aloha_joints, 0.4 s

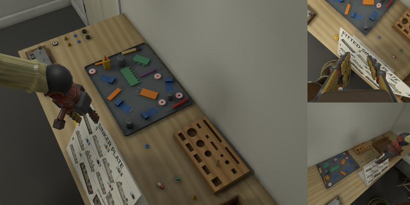R joints -8 9 24 96 17 43 -65, 600 133 344, 12 23 -97, 87 -49 0, 45. Torso joints 324. Base. Camera 697 -457 1196, 12 57 -81, 98 -22 -1
[-0.135, 0.154, 0.419, 1.679, 0.305, 0.754, -1.134, 0.34, 0.324, 0.000, 0.000, 0.000]

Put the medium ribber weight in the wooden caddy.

[-0.135, 0.160, 0.418, 1.673, 0.304, 0.756, -1.133, 0.34, 0.324, 0.044, 0.046, 0.000]
